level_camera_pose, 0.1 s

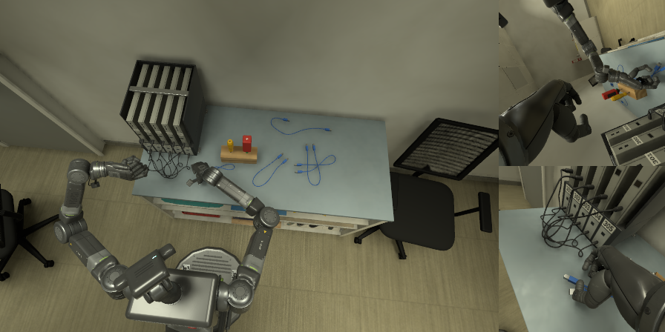R -267 1314 439, -26 96 -14, -46 0 89, 12, tips 18 28 106, 18 66 107, 6 43 74, -10 40 66, -21 39 59. L -415 994 396, 59 36 72, -78 0 63, 12, tips 17 -28 106, 17 -66 108, 7 -44 74, -10 -40 66, -21 -39 60. Base. Camera 1354, 1 93 36, 100 -1 0
R433829360474596486454500589012t500500500i500500500m500500500r500500500l500500500 L396749349559536572422500563012t500500500i500500500m500500500r500500500l500500500 B500500500

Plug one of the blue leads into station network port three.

R431834359465592482455500589012 L396748349559536572422500563012i499500500
